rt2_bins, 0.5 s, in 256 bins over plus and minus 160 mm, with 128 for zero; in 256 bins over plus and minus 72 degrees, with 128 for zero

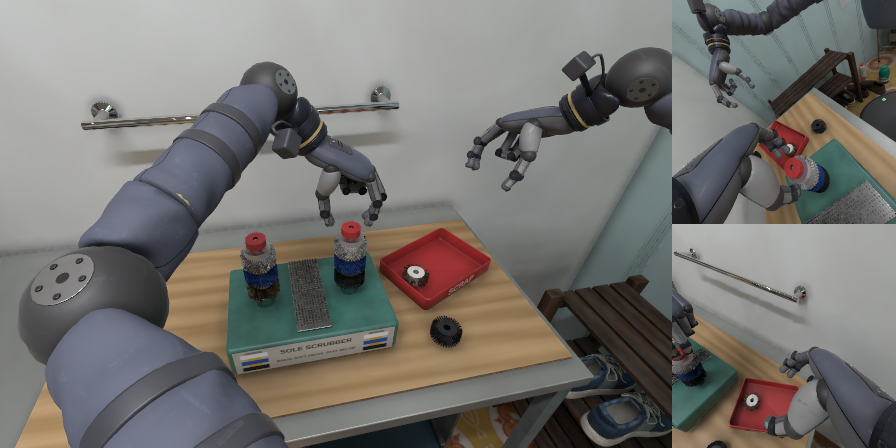R 577 -145 282, -5 43 -90, 99 11 0, 65, tips 15 7 124, 24 86 125, 7 86 125, -10 40 66, -21 39 59. L 571 112 243, 0 -1 -100, 17 99 -1, 45, tips 15 -17 125, 23 -77 126, 6 -77 126, -10 -40 66, -22 -39 59. Base. Camera 131 268 576, 77 -23 -60, -29 -96 0

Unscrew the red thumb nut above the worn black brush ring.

0 128 128 128 128 128 128 83 128 128 128 128 128 128 128 128 128 128 128 128 128 128 128 135 194 139 128 127 145 132 128 128 128 128 128 128 128 128 128 128 128 128 128 128 128 128 128 128
